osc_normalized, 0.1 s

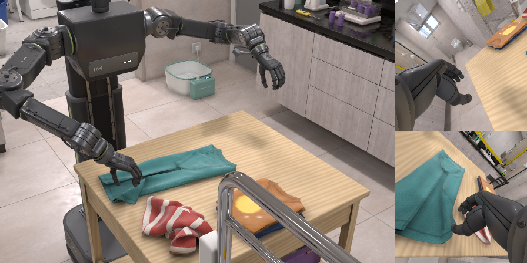R 566 -181 888, 0 3 -100, 35 94 3, 34, tips 12 16 104, 17 62 106, 4 63 105, -11 64 103, -23 65 92. L 500 427 1022, 26 0 -97, -97 0 -26, 40, tips 12 -13 104, 18 -66 105, 3 -66 105, -10 -66 102, -23 -68 92. Base. Camera 1723 -670 1776, -73 47 -50, 54 84 -1

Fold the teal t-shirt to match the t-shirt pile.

[0.009, 0.001, -0.001, 0.003, -0.006, 0.026, 0.17, 0.000, 0.000, 0.000, 0.000, 0.000, 0.000, 0.000, -0.007, 0.000, 0.000, 0.000, 0.000, 0.000, 0.000, 0.000, 0.000, 0.000, 0.000, 0.000, 0.000, 0.000, 0.01, 0.000, 0.000, 0.000, 0.000, 0.000, 0.000, 0.000, 0.000, 0.000, 0.000, 0.000, 0.000, 0.000, 0.000, 0.000, 0.000, 0.000, 0.000]
